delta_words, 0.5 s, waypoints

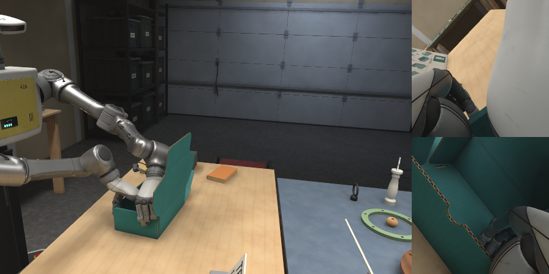R -242 579 928, -5 99 -12, 100 5 -3, 65, tips 12 10 134, 25 92 135, 6 92 135, -11 92 131. L -162 549 848, 11 98 -17, 19 14 97, 12, tips 16 -25 122, 20 -56 122, 7 -50 69, -11 -44 68. Base. Camera 601, 1 29 96, 100 -4 0

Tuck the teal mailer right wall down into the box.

R left 1 down 10 away 1 ccw 1 tipleft 2 close 4t500500500i501491501m500499500 L down 10 away 2 tipnear 1 tipleft 1 open 2t500501500i500499500m500499502r500500501 B500500500
